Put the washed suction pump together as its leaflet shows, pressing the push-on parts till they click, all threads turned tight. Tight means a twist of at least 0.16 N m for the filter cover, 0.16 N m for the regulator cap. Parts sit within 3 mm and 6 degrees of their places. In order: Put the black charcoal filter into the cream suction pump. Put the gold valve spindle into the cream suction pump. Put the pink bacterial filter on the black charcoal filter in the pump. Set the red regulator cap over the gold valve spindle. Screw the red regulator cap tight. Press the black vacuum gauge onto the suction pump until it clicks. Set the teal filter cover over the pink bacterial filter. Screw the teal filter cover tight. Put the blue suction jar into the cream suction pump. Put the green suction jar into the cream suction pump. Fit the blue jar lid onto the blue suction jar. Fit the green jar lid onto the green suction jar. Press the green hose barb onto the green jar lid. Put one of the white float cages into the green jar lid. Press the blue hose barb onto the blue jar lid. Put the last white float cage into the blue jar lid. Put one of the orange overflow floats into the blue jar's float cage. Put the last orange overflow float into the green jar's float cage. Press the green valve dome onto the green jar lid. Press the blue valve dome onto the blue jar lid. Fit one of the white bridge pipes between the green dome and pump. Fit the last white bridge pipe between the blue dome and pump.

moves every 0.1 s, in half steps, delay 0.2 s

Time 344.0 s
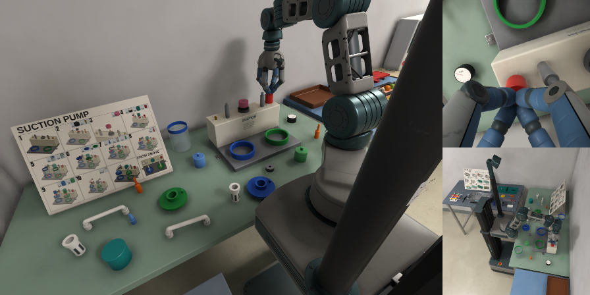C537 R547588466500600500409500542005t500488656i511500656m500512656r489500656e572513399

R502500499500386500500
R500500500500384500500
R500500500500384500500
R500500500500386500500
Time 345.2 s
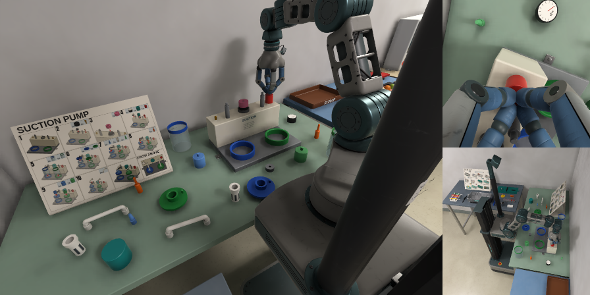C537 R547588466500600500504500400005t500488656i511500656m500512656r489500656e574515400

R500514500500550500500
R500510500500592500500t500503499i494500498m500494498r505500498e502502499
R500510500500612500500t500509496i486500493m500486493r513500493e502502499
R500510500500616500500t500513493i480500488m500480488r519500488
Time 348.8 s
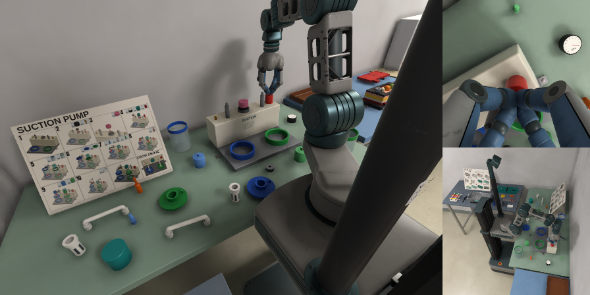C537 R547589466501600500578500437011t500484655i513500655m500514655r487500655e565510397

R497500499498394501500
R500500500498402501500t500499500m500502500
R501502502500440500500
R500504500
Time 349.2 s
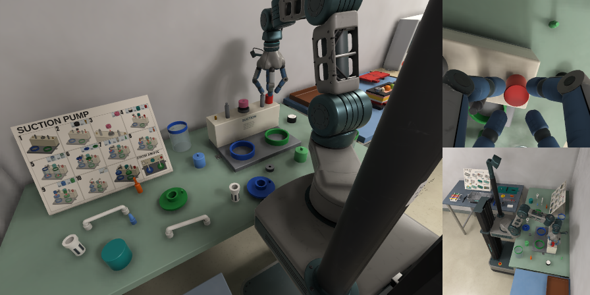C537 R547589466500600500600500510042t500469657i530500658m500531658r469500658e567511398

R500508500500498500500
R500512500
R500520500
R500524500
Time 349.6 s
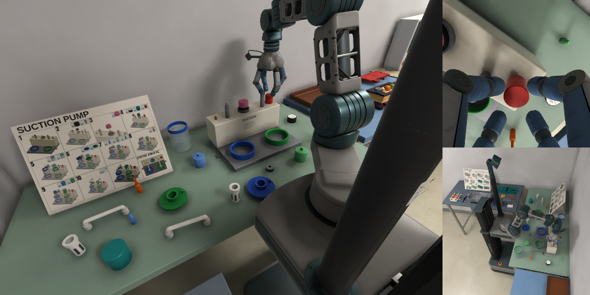C537 R547590466500600500596500527042t500469658i531500658m500531658r469500658e567511398

R500516500
hold
hold
R500500500t500506500i493500500m500493500r506500500
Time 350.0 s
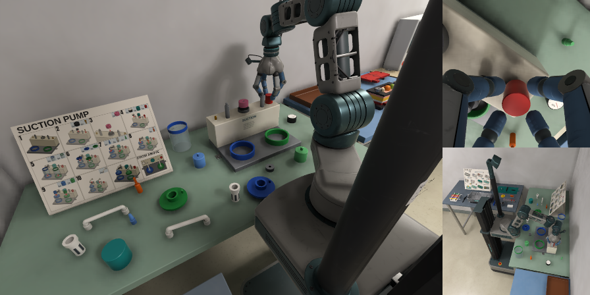C537 R547594466500600500596500527042t500469658i531500658m500531658r469500658e567511399

R500500500500502500500t500512500i488500500m500488500r512500500
R500500500500504500500t500504499i495500498m500495498r505500498
Rt500512494i481500491m500481491r519500491
R500500500500504500500t500522487i466500478m500466478r533500479
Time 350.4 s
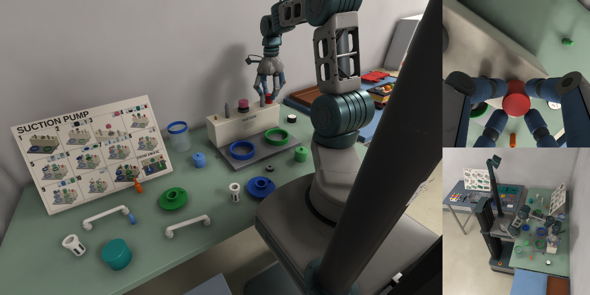C537 R547594466500600500597500526029t500476658i525500658m500525658r475500658e567511399

R500498500501512502500t500529482i457500469m500457469r542500470
R500496500501534502500t500527483m500459470r541500471
R500496500500558500500i459500470r540500471
R500496500500570500500e497498499
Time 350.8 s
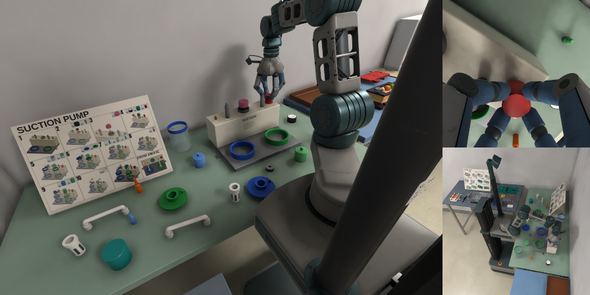C537 R547594466500600500598500518025t500478656i522500657m500522656r477500656e567511399

R500496500500568500500
R500494500500544500500
hold
hold
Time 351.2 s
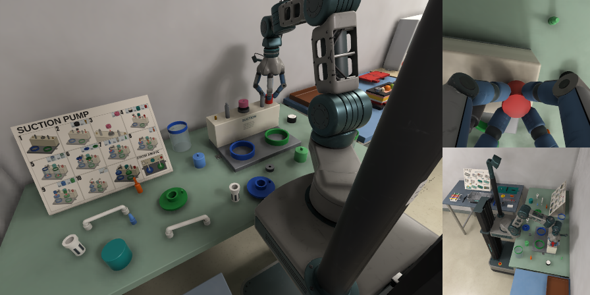C537 R547594466500600500596500472025t500478656i522500656m500523656r477500656e566511399

hold
R500496500t500514493i477500488m500477488r522500488
Rt500499500i501500500m500501500r500500501
Rt500498500i502500500m500502500r498500500
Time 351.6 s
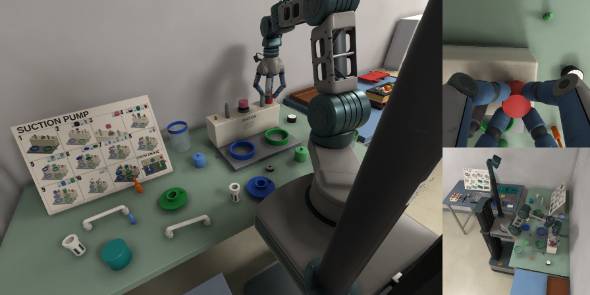C537 R547594466500600500596500471026t500477656i523500657m500523657r477500656e566511399

R500494500t500497500i504500500m500504500r496500500
R500482500500502500500t500490500i511500500m500510500r490500499
R502468499500496500500t500482501i516500500m500517500r483500500
R511462501500480500500t500487501i513500500m500513500r487500500
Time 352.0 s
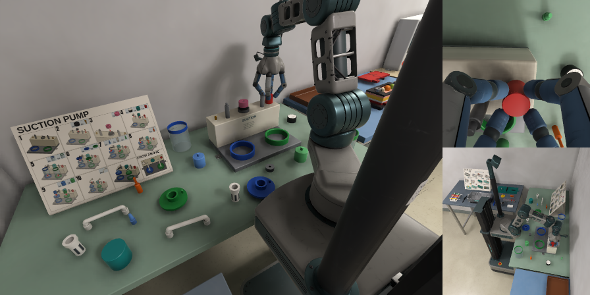C537 R547592466500600500595500469037t500472656i528500657m500528657r471500657e566510398

R525460505500462500500t500494501i507500500m500507500r493500500
R541468510500442500500
R555480514500426500500
R560496516500418500500
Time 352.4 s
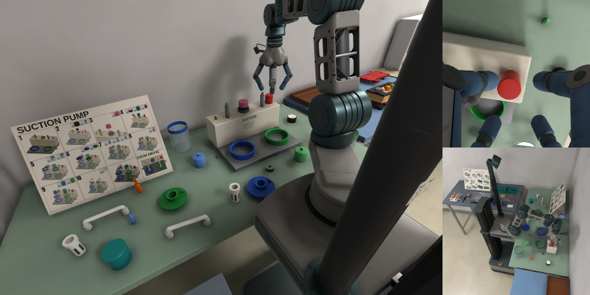C537 R552584467500600501600500496062t500459657i540500657m500541657r459500657e569510397

R556510516500414500500
R549524514499412498500
R542530514499412498500e530514515
R538536513500412500500
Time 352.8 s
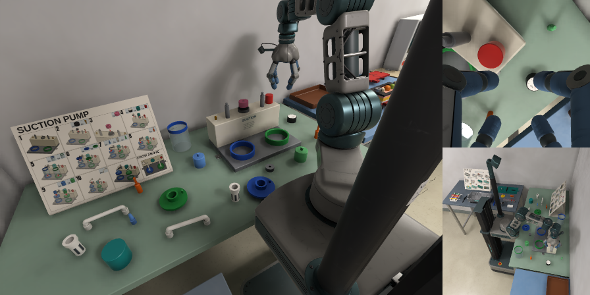C537 R565586471500600500577500563062t500459657i540500657m500541657r459500657e575512400

R535540510500410500500
R526544510500410500500
R522546510500410500500
R524548509500412500500
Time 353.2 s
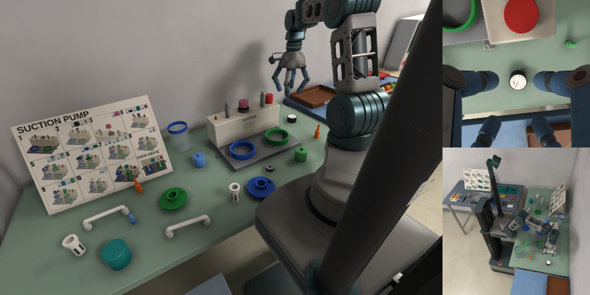C537 R572594473500600500529500596062t500459657i540500657m500541657r459500657e580515403

R521550508500412500500
R518552509500412500500
R516556510500414500500
R515562508500420500500
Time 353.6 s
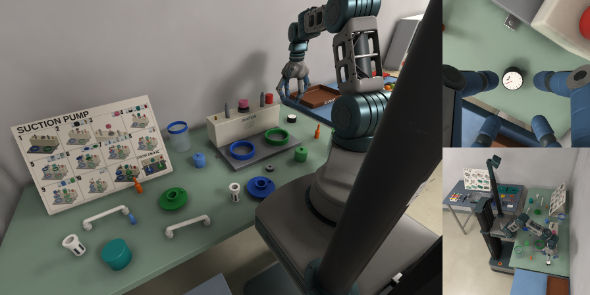C537 R576605475500600500463500593062t500459657i540500657m500541657r459500657e583518407

R512562505502426499500
R508552504502444499500
R503538501500464500500
R503520501500484500500
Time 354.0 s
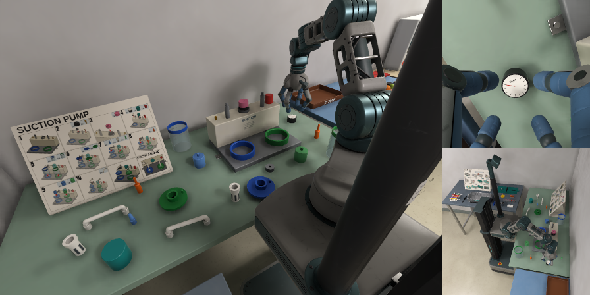C537 R579618476500600500421500561062t500459657i540500657m500541657r459500657e585523411

hold
hold
R498498501500500500500
R498502501t500505500i496500500m500496500r504500500
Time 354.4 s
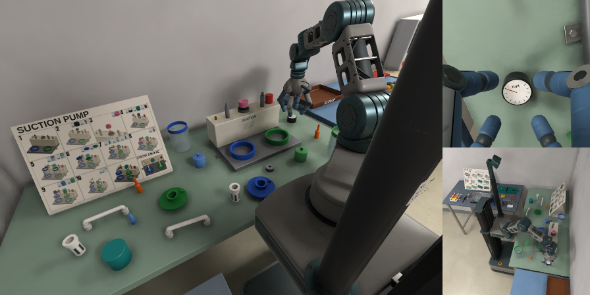C537 R579621477500600500417500555062t500459657i540500657m500541657r459500657e585524412

R497510499
R497518499t500505500i496500500m500496500e505512503
R498526501t500505500i496500500m500496500r504500500e506514504
R502532499t500505500i496500500m500496500
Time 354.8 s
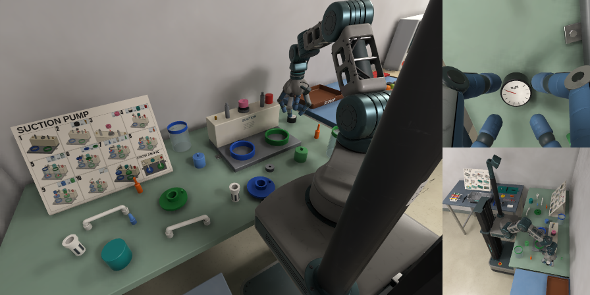C537 R579623477500600500416500555054t500464657i537500657m500537657r462500657e585525413

R500530500t500505500i496500500m500496500r504500500
R500524500t500505500i496500500m500496500r504500500
R499512498t500505500i496500500m500496500
Rt500505500i496500500m500496500r504500500
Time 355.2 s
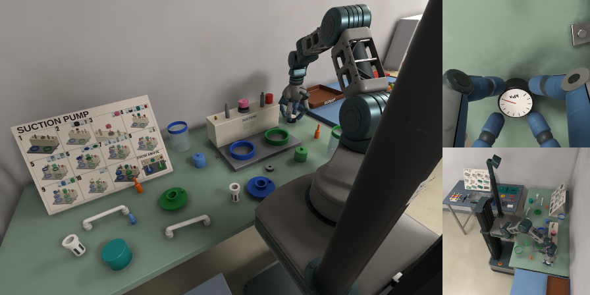C537 R579629477500600500416500555043t500470658i532500657m500533657r467500657e585528415

Rt500500499i496500500m500501500
Ri496500501r504500501
R500496500t500506498i495500498m500493497r505500498
R500478500t500514495i484500493m500481493r516500493
R497452499t500520491i473500485m500471486r527500486
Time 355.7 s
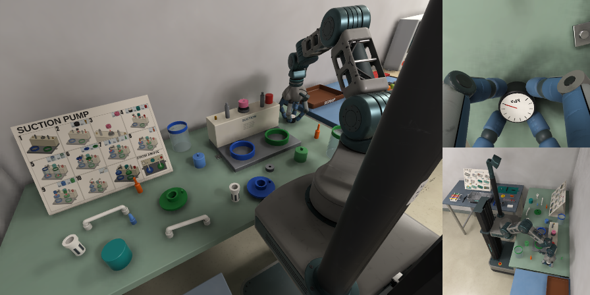C537 R579629476500600500416500555042t500472657i529500658m500533657r470500658e585527415

R489422493t500520490i471500484m500470485r528500485
R477398486i472500485
R464390478t500519491
R453390473
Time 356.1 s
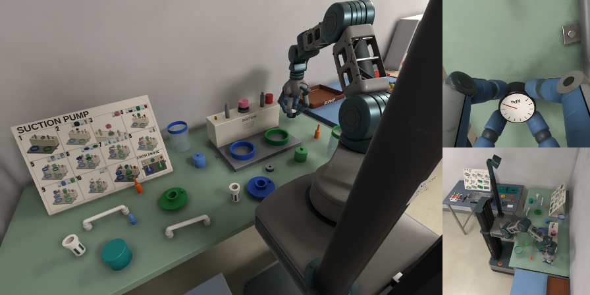C537 R577617476500600500416500555036t500475656i527500657m500530657r471500657e585521409

R443394468
R434400465
R424408459
R417418457
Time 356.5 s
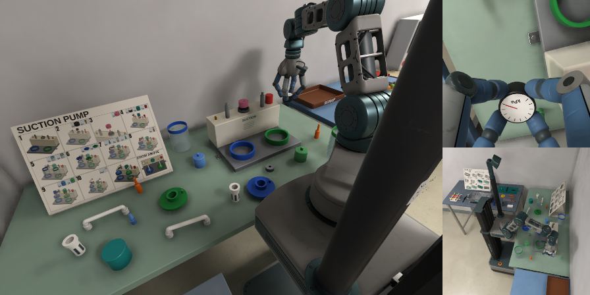C537 R566593469500600500417500555036t500475656i527500657m500530657r471500656e580513399

R406436457
R395454456
R387470455e463498489
R385480455
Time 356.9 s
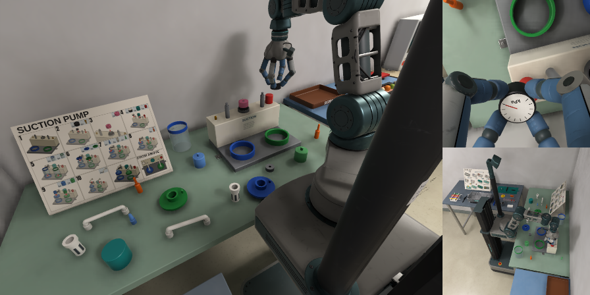C537 R547577460500600500416500555036t500475656i527500657m500530657r471500656e573510393

R387484455
R385484455
R385488455
R387496455
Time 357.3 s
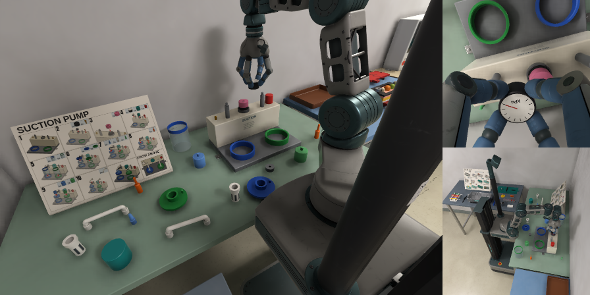C537 R522572450501600500417500555036t500475656i527500657m500530657r471500656e563510391

R391514455
R399536461
R423564470
R450582481
